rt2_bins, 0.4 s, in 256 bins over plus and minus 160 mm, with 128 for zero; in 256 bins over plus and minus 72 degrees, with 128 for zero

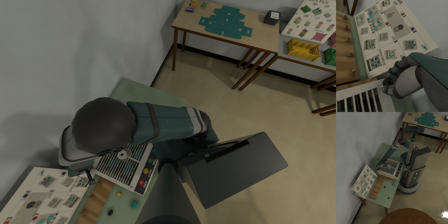R 90 577 898, 0 0 -100, 8 100 0, 16, tips 15 31 124, 24 61 125, 6 63 125. Base. Camera -8 152 1573, 34 -13 -93, -37 -93 0

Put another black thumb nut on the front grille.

0 128 128 122 128 128 128 251 128 128 128 128 128 128 128 128 128 128 128 128
